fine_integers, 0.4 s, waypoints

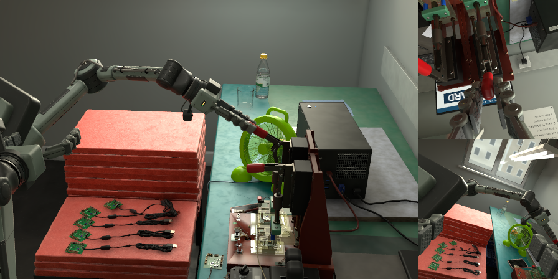R 320 -74 707, 6 100 -7, 99 -5 13, 116. L 725 277 582, 84 -1 -54, 1 100 -1, 17. Camera 709 -1026 1186, -6 89 -45, 100 7 0
32034,-7418,70708,-12420,-13329,-13140,11598,72453,27706,58192,59,21452,-105,1674

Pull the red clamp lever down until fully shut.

32047,-7403,70700,-12430,-13329,-13141,11600,71423,27714,54326,-5,21818,0,22
